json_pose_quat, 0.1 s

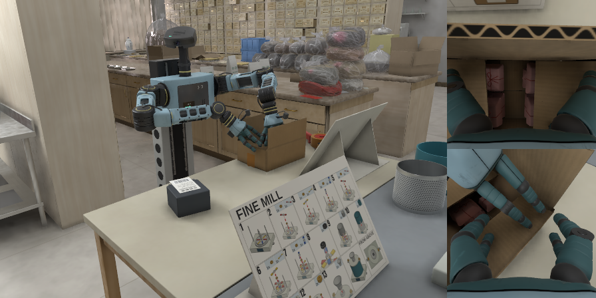R 563 -13 917, 57 51 -64, 66 -75 0, 100, tips 19 -58 131, 19 58 131, -19 58 131, -19 -58 131. L 607 82 898, 32 -2 -95, -4 -100 1, 112, tips 18 94 113, 19 -94 113, -19 -96 111, -19 94 113. Base. Camera 1567 -1100 1396, -71 63 -33, 67 74 -3
{"right": {"position": [0.563, -0.013, 0.917], "rotation": [0.150, -0.848, -0.320, -0.395], "gripper": 0.100, "thumb": [0.019, -0.058, 0.131], "index": [0.019, 0.058, 0.131], "middle": [-0.019, 0.058, 0.131], "ring": [-0.019, -0.058, 0.131]}, "left": {"position": [0.607, 0.082, 0.898], "rotation": [0.008, 0.986, -0.017, 0.164], "gripper": 0.112, "thumb": [0.018, 0.094, 0.113], "index": [0.019, -0.094, 0.113], "middle": [-0.019, -0.096, 0.111], "ring": [-0.019, 0.094, 0.113]}, "base": [0.000, 0.000, 0.000]}

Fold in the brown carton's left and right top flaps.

{"right": {"position": [0.565, -0.016, 0.932], "rotation": [0.149, -0.848, -0.321, -0.395], "index": [0.019, 0.059, 0.131], "ring": [-0.019, -0.057, 0.131]}, "left": {"position": [0.607, 0.084, 0.893], "rotation": [0.003, 0.986, -0.020, 0.165], "middle": [-0.019, -0.092, 0.116], "ring": [-0.019, 0.093, 0.113]}}
